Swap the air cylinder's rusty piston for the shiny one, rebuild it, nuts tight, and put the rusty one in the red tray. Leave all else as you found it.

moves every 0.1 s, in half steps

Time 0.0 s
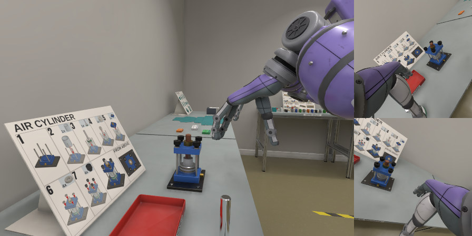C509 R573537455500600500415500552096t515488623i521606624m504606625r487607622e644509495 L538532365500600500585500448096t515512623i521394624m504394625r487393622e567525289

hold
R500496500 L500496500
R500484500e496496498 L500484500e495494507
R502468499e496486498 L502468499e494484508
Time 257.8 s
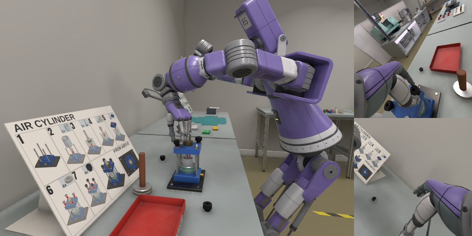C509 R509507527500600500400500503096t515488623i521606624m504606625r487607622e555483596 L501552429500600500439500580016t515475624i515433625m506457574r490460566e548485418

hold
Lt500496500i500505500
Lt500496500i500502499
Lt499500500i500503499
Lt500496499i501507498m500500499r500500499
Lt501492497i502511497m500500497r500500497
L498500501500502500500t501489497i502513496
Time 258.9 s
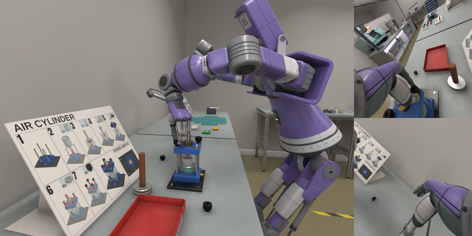C509 R509507527500600500400500503096t515488623i521606624m504606625r487607622e555483596 L501552429500600499468500595009t516471624i515437625m506456569r490460561e551482414

L500500500502610499500
L500502500502614499500m500500497r500499497e558486436
L500502503501616502500e569508426
L500500503501612502500t500490497m500500497r500499498
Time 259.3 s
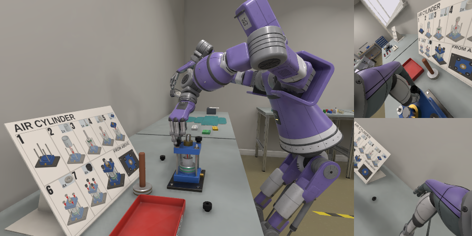C509 R509507528500600500400500503096t515488623i521606624m504606625r487607622e555483596 L501552429500600500551500586009t516470624i515437626m506456566r490459557e564480400

L501502502502612499500
L501502502502614499500
L501502502501604502500m500499498r500498499
L503502500501594502500
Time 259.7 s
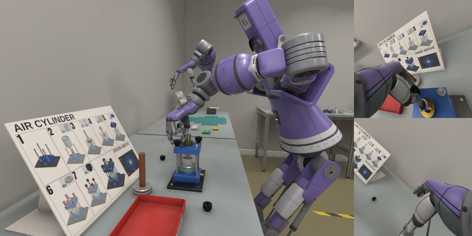C509 R509507527500600500400500503096t515488623i521606624m504606625r487607622e555483596 L501552429500600499596500529009t515470624i515437626m506456564r490458556e581487386

L503502500502586499500
L500502500503580497500
L500502500503576497500
L502500499502574499500
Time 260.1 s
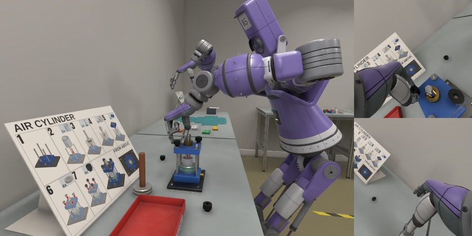C509 R509507527500600500400500503096t515488623i521606624m504606625r487607622e555483596 L501552429500600500591500458009t515470624i515437626m506455562r490456556e586490384

L500500500500574500500
L500500500500578500500
L502500499500584500500e459536520
L502502499500598500500
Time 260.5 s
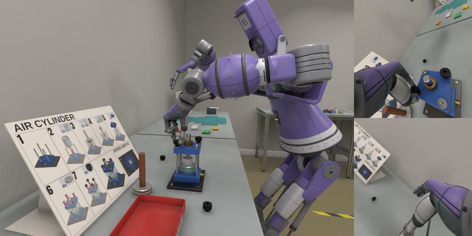C509 R509507528500600500400500503096t515488623i521606624m504606625r487607622e555483596 L500552429500600499552499415009t515471624i515437626m506455562r490456556e580494386

L502502499502610499500
L500500500500616500500
L500502500500616500500
L500502500497614500500e409500591
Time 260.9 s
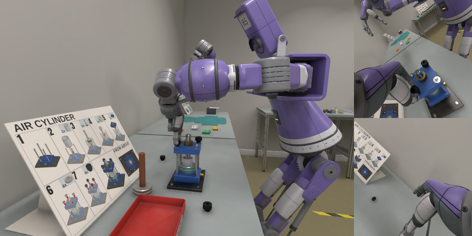C509 R509507527500600500400500503096t515488623i521606624m504606625r487607622e555483596 L501552429499600501481501402009t516470624i515437626m506455562r490456556e562498399

L500500500497614500500
L499500498496614501500
L499500498496606501500e454486572
L499500498496584501500e470470550
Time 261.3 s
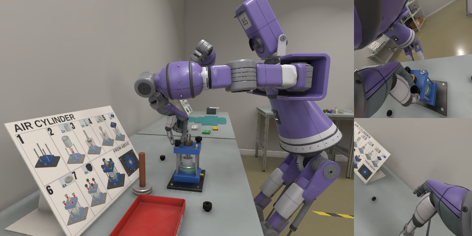C509 R509507527500600500400500503096t515488623i521606624m504606625r487607622e555483596 L501552430500600502409501458010t516471624i516438626m506455562r490456556e548497417

L499500498496560501500
L499500498496530501500
hold
hold
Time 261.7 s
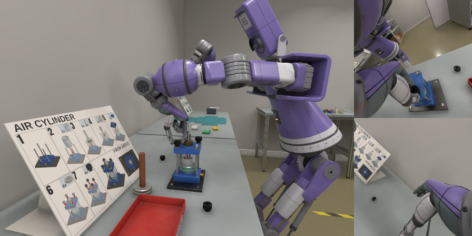C509 R509507527500600500400500503096t515488623i521606624m504606625r487607622e555483596 L501552430500600501401500484010t517471624i516438626m506455562r490456556e546494421

L499500498497498500500t499491498i501510497
L499500498498492501500t500496499i501505499
L499498498500476500500t501500500i501500500
L499496498500454500500t500501500i500499500
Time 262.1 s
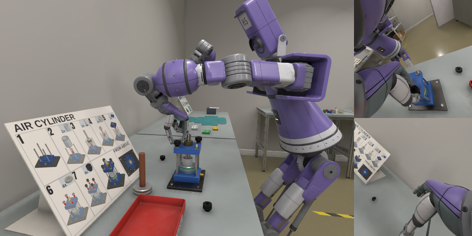C509 R509507528500600500400500503096t515488623i521606624m504606625r487607622e555483596 L501552430500600500403500476011t516472624i516437626m506455562r490456556e546494420

L499494498500422500500t500502500i499499500e521496463
L500492500500400500500t500502500i499499500
L502494499500388500500t501504500i500498500
L500498497501386502500t500502500i500498499e577492406
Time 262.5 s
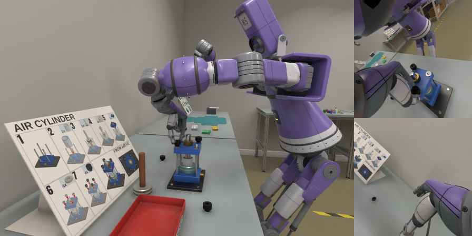C509 R509507528500600500400500503096t515488623i521606624m504606625r487607622e555483596 L501551429500600499440499420015t516474624i515434626m506455562r490456556e554494408

L500498497501384502500i500496499m500500502r500502503
L501498502501386502500m500501507r500501505
L501500502501388502500t499500500r500501505e597492428
L500498500503388503500m500501507r500501505
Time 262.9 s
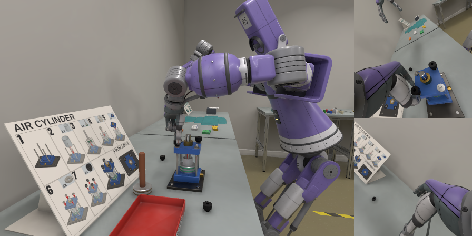C509 R509507527500600500400500503096t515488623i521606624m504606625r487607622e555483596 L500551429501600498513498401017t516475624i515431625m506456567r490458559e573492391

L501498502503404503500i500501500m500500505r500501504
L501498502503412503500m500500503r500501504
L501500502501420502500m500500502e539490481
L501500502501422502500
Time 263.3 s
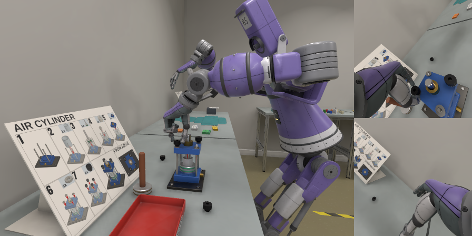C509 R509507527500600500400500503096t515488623i521606624m504606625r487607622e555483596 L501551429501600500580499440017t516476624i515431625m507457573r490459565e585491384

L501500502500426500500
L500500500500422500500e499504498
L498500501500416500500
L498498501500412500500
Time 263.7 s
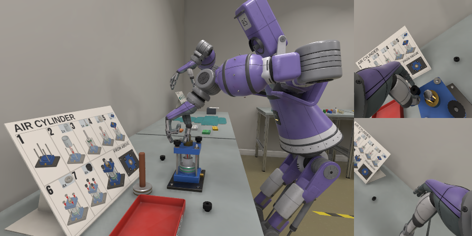C509 R509507528500600500400500503096t515488623i521606624m504606625r487607622e554483596 L501551429501600500600499494017t516476624i515431625m507457573r490459566e585491384

L497498500498402501500
L499500498498392501500
L498500501500386500500
L498500501499384498500e409482569
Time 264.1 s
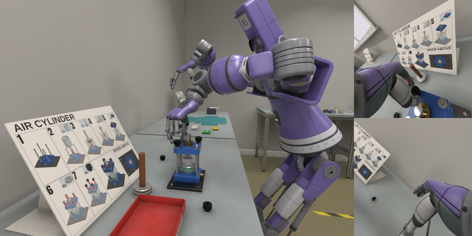C509 R509507527500600500400500503096t515488623i521606624m504606625r487607622e554483596 L501550429499600501581500558017t516476624i515431625m507457573r490459566e572488392

Re500502500 L500502500497384497500
L500500500499382498500
L503508500499384496500e433496575
L501504502499386496500e443476577
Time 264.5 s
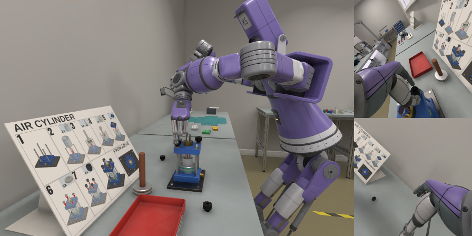C509 R509507527500600500400500503096t515488623i521606624m504606625r487607622e554483596 L500551429499600501497499600017t516476624i515431625m507457573r490459566e556487407

L501506502499398498500e454478569
L501504502499422498500e471488549
L500500503500450500500
L501504502
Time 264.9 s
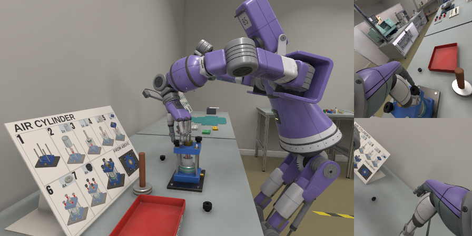C509 R509507528500600500400500503096t515488623i521606624m504606625r487607622e554483596 L501552429500600500443500582017t516476624i515431625m507457573r490459566e549484418

L500500500500496500500
hold
hold
Lt500496500i500504500
Lt500491500
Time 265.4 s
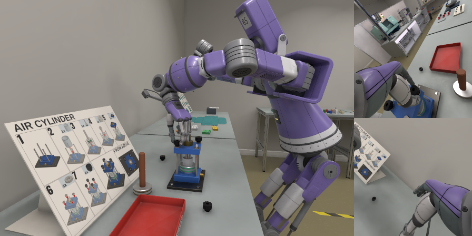C509 R509507527500600500400500503096t515488623i521606624m504606625r487607622e554483596 L501552429500600500439500579015t516475624i515432625m507457573r490459566e548484418

Lt499497500i500504500
Lt499502500i500504500
Lt500497499i500504499
L500500500t500489497i501510497m500500498r500500498
Lt501486497i502512497m500500497r500500497
Lt500492498i501506498m500500497r500500497
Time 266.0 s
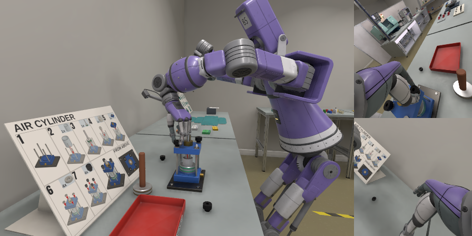C509 R509507527500600500400500503096t515488623i521606624m504606625r487607622e554483596 L501552429500600500439500579010t515471624i515436625m507457572r490459564e548484418

L500500500500512500500m500500497r500500497
L500500500500536500500t500494499i501507498m500500497r500500497
L500500500500564500500m500500497r500500497e519478476
L500500500500590500500
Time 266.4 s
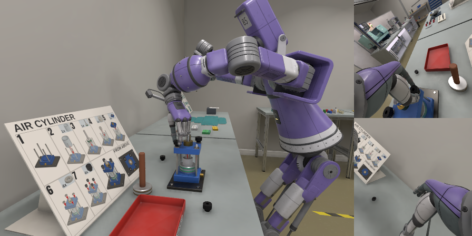C509 R509507527500600500400500503096t515488623i521606624m504606625r487607622e554483596 L501552429500600500463500593010t515471624i515435625m507457568r490459560e551482415

L500500500500606500500t500492498i501509498m500500497r500499497
L500500500500612500500t501490497i502511497m500500497e557484434
L500500500502614499500t501488496i502513496e566508423
L500500500502612499500t500486496i502514496m500499498r500499499
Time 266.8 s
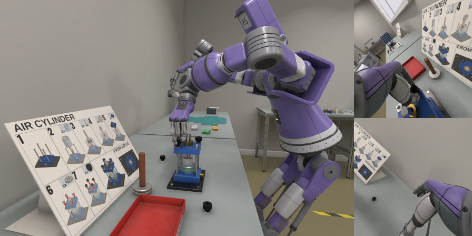C509 R509507528500600500400500503096t515488623i521606624m504606625r487607622e555483596 L501552429501600500543500590009t516470624i515435625m507457565r490458557e562480401

L500500500501616502500t500485496i502516495
L500500500501614502500t501484495i503517494m500499499r500499499
L502500499501608502500
L502500499501600502500
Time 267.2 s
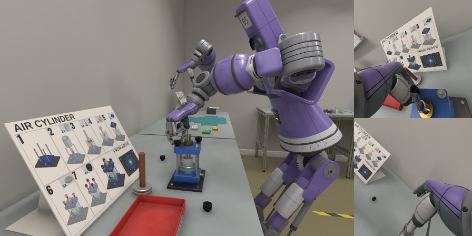C509 R509507527500600500400500503096t515488623i521606624m504606625r487607622e555483596 L501552429500600499596500526009t515470624i515436625m507455563r490457556e580486387

L500500500502592499500
L500500500502584499500
L499500498503576500500
L499500498503572500500
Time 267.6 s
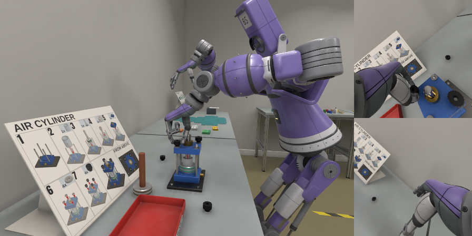C509 R509507527500600500400500503096t515488623i521606624m504606625r487607622e555483596 L501552429500600499593500463009t516470624i515436625m507455563r490457556e586489384

L499500498500574500500e487520506
L499500498500576500500
L500498500501576502500e465526515
L498498501501568502500
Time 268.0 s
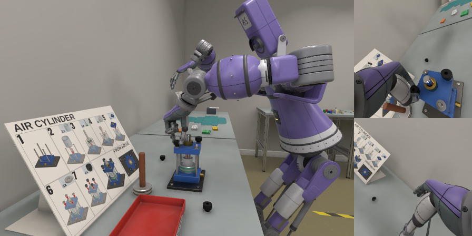C509 R509507527500600500400500503096t515488623i521606624m504606625r487607622e554483596 L501552429500600500559500420010t516470624i515436625m507455563r490457556e582494386

L500500500500560500500
L500500500499554498500
L500500500499554498500
L498498501500554500500
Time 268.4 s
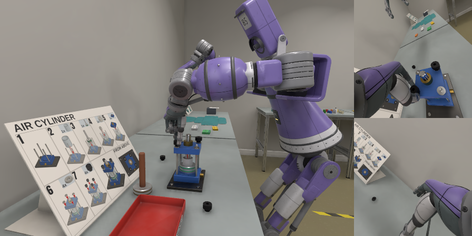C509 R509507527500600500400500503096t515488623i521606624m504606625r487607622e554483596 L501552429500600500521500402010t516470624i515436625m507455563r490457556e573496390

L498498501500554500500
L500500500500554500500
L501500502500554500500t498483495e454496538
L501500502497552500500
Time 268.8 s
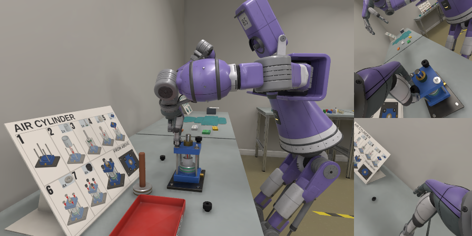C509 R509507527500600500400500503096t515488623i521606624m504606625r487607622e554484596 L501552429500600501484501401009t517470624i515436625m507455563r490457556e563497398

L498498501497552500500
L498500501497556500500
L500500500497554500500e459494547
L501500502497554500500
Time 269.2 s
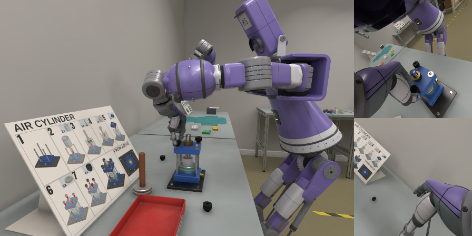C509 R509507527500600500400500503096t515488623i521606624m504606625r487607622e554483596 L501552429500600501447501415009t517470624i515437624m507455563r490457556e555496407

L501498502499548498500
L500498500499534498500
L500500500497522500500
L500500500497520500500
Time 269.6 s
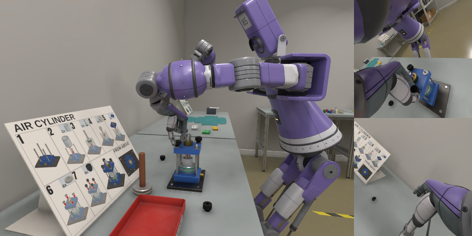C509 R509507527500600500400500503096t515488623i521606624m504606625r487607622e554483596 L501552429500600501423501437009t518470624i515437624m507455563r490457556e550497413

L500500500498518501500
L500500500498518501500t496484494
L500498500497524500500
L500500500499538498500
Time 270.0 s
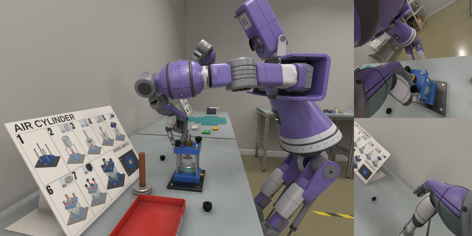C509 R509507527500600500400500503096t515488623i521606624m504606625r487607622e554483596 L501552429500600500414500449009t517470624i515437624m507455563r490457556e548496416

L500500500500548500500e486490526
L500498500500552500500
L500498500498548501500e489482518
L500500503498532501500
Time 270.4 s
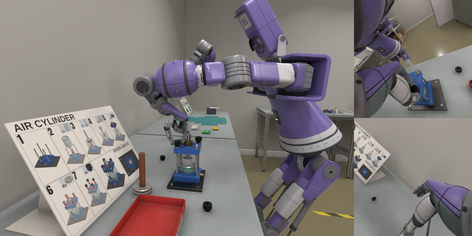C509 R509507527500600500400500503096t515488623i521606624m504606625r487607622e554483596 L501552429500600501402500480008t517469623i515437624m507455563r490457556e546494421

L500500500500518500500
L500498500500514500500
L500500500500514500500
L500500500500514500500t495484495
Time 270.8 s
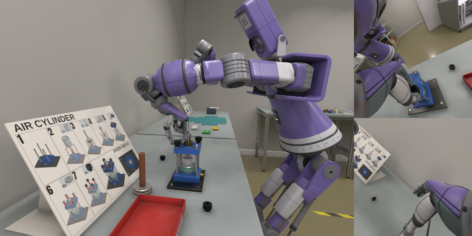C509 R509507527500600500400500503096t515488623i521606624m504606625r487607622e554483596 L501552429500600500400500495008t518469623i515437624m507455563r490457556e545493422

L500498500500512500500
Le500490503
hold
L500500500
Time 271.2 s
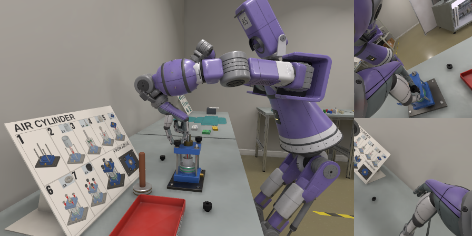C509 R509507527500600500400500503096t515488623i521606624m504606625r487607622e554483596 L501552429500600500400500501008t518469624i515437624m507455563r490457556e545492422

Lt494485495i503516495
hold
hold
hold
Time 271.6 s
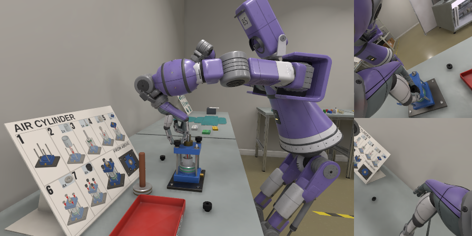C509 R509507527500600500400500503096t515488623i521606624m504606625r487607622e554483596 L500552429500600501400500501008t517469624i515436625m507455563r490457556e545492422

L500500500500498500500t495486495i503515495
Lt497494498i501507498
L500500500500502500500t501500500i499500500
L500498500500506500500t500501500i500499500
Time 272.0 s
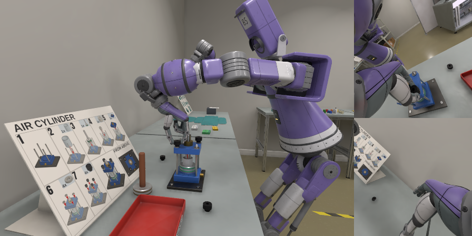C509 R509507527500600500400500503096t515488623i521606624m504606625r487607622e554483596 L501552429500600501400500500010t517470624i515436625m507455563r490457556e545492423

L500490500t500501500i500498500
L500480500500496500500t499502500i500498500e503482500
L502464499500484500500t500504500i500496500e506466500
L505460493500472500500t499505500i500497500m500500502r500501502e508468493
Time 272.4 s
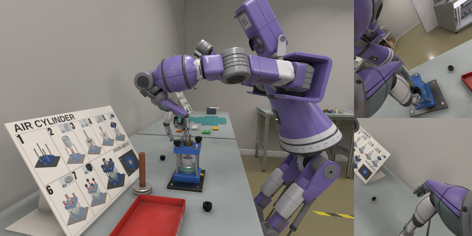C509 R509507527500600500400500503096t515488623i521606624m504606625r487607622e554483596 L501548429500600501400500497014t517473624i515432625m507455563r490457556e545488423

L516488470500442500500t499504500i500498500m500501506r500501505e521492460
L528524444500414500500t499503500i500498500m500502507r500501505e539512426
L534544427500402500500m499501507r500501506e558522406
L537552424500402500500m499500505r500501505e573522404
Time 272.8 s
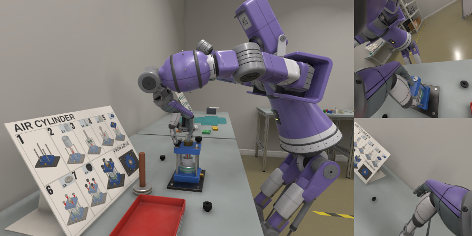C509 R509507527500600500400500503096t515488623i521606624m504606625r487607622e554483596 L506550419500600500417500444019t516477624i515429625m507457571r490459562e553489409

L540554425502398499500m500500502r500501504e590528402
L537552427501400502500m500499502
L539552426501402502500
L539552426501402502500
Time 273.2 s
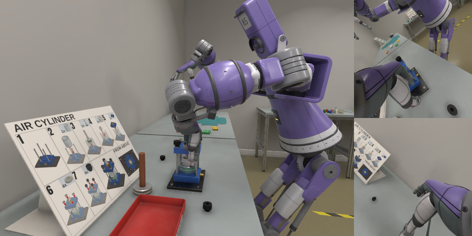C509 R509507527500600500400500503096t515488623i521606624m504606625r487607622e554483596 L514562403500600500479500402020t516477624i515429625m506457574r490460566e574495390

L536550429500404500500
L532544437500416500500t499500500
L524534452501438502500
L515520471500464503500
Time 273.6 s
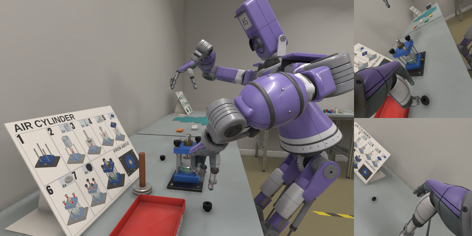C509 R510507527500600500400500503096t515488623i521606624m504606625r487607622e554483596 L521572390500600500540500408020t515478624i515429625m506456574r490460566e594499381

L507510486498482501500
hold
L500500500500500500500
hold
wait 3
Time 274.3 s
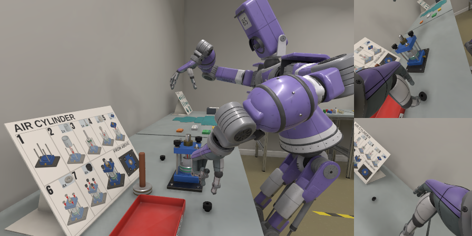C509 R509507527500600500400500503096t515488623i521606624m504606625r487607622e554483596 L522573388500600500548500412020t515478624i515429625m506456574r490460566e597499380

L500514500
L500530500
L499546498
L500554500
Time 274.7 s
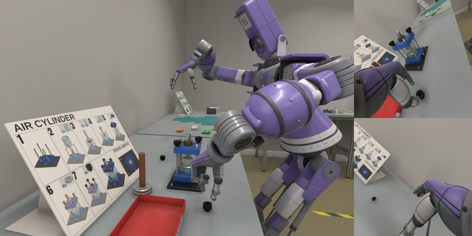C509 R509507527500600500400500503096t515488623i521606624m504606625r487607622e554483596 L522579388500600500548500412020t515478624i515429625m506456574r490460566e594500381

L500546500
L500534500
L500518500
hold
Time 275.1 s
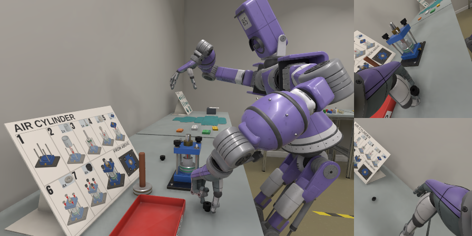C509 R509507527500600500400500503096t515488623i521606624m504606625r487607622e554483596 L522587388500600500547500412020t515478624i515429625m506456574r490460566e591503382

hold
Lt500498500i500501500
Lt500493500i500507500
Lt500490501i500510501
Lt500499500i500501500
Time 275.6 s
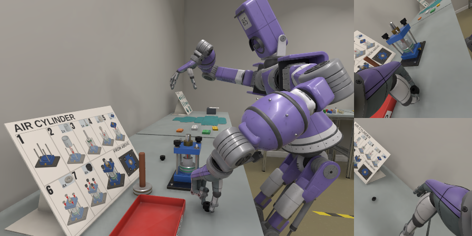C509 R509507527500600500400500503096t515488623i521606624m504606625r487607622e554483596 L522586388500600500547500412011t515472625i515434626m506456574r490460566e591503382

Lt501495499i501505499m500500499r500500499
Lt501491497i501509497m500500497r500500497
Lt501490497i501510497
Lt501489497i501510497m500500497r500500497
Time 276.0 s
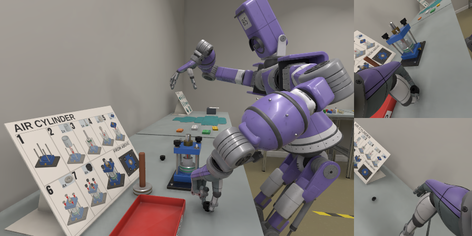C509 R509507527500600500400500503096t515488623i521606624m504606625r487607622e554483596 L522587388500600500547500412009t515470624i515436625m506456571r490460563e591503382

Lm500500497r500500497
Lm500500497
Lm500500497r500500497
L500498500500498500500
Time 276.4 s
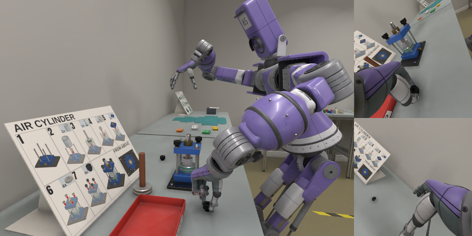C509 R509507527500600500400500503096t515488623i521606624m504606625r487607622e554483596 L522586388500600500548500412009t515470624i515436625m506456567r490460559e591503382

L500486500500492500500m500500497r500499497
L500472500500482500500
L500458500500458500500m500500497
L501448502500432500500r500499499
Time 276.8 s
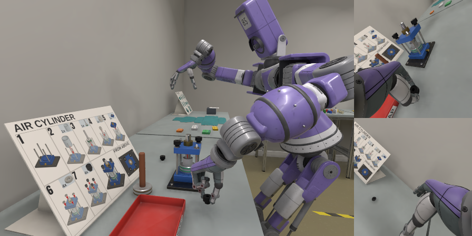C509 R509507527500600500400500503096t515488623i521606624m504606625r487607622e554483596 L522580388500600499567499426009t515470624i515436625m506456564r490459557e598500380

L502450506500426500500
L499456511500430500500m500499499r500499499
L496462517502436499500
L496464520501436502500
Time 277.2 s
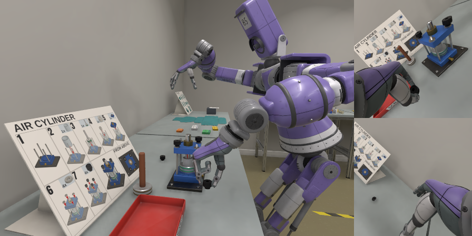C509 R509507527500600500400500503096t515488623i521606624m504606625r487607622e554483596 L522570391501600500595499469010t515470624i515436625m506455563r490457556e613499378

L499468523500438500500
L498472528500440500500
L495474531500440500500
L495474534500436500500
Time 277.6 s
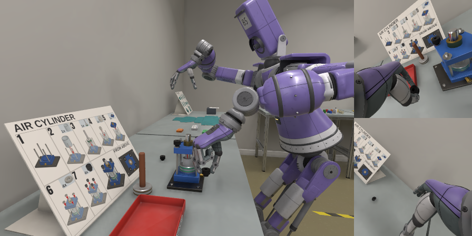C509 R509507527500600500400500503096t515488623i521606624m504606625r487607622e554483596 L521564397501600500599499514010t515470624i515436625m506455563r490457556e615498378

L493470541500426500500
L493464549500414500500
L491460556500402500500e388490515
L489458563500392500500e356476533
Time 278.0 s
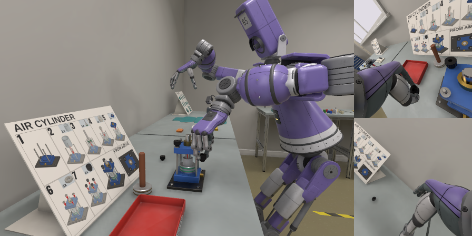C509 R509507527500600500400500503096t515488623i521606624m504606625r487607622e554483596 L519556408499600501568499573010t515470624i515436625m506455563r490457556e601498379

L489456566499388498500e345472554
L491454566497386497500e351474570
L494462566499388496500e369460581
L495470561499394496500e396442581
